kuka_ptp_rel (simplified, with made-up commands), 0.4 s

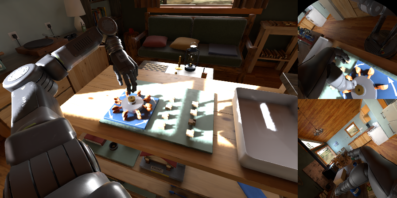R joints 30 133 23 129 -117 77 -21, 361 -353 601, 100 3 -9, 5 -97 23, 96, tips 15 -12 123, 21 106 124, 4 106 125, -13 107 122, -28 104 102. L joints -6 89 26 84 126 -108 -87, 313 501 198, 1 0 -100, 4 100 0, 59, tips 15 -10 124, 24 -84 125, 6 -84 126, -10 -41 65, -21 -39 59. Torso joints 270. Base. Head 49 38. Camera 75 67 530, 49 59 -64, 75 -66 -4

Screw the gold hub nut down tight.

R: PTP_REL {A1 0.05, A2 -0.01, A3 0.00, A4 0.03, A5 0.01, A6 0.02, A7 -0.01}
L: PTP_REL {A1 -1.65, A2 -3.86, A3 6.08, A4 2.84, A5 -2.92, A6 -0.81, A7 6.34}
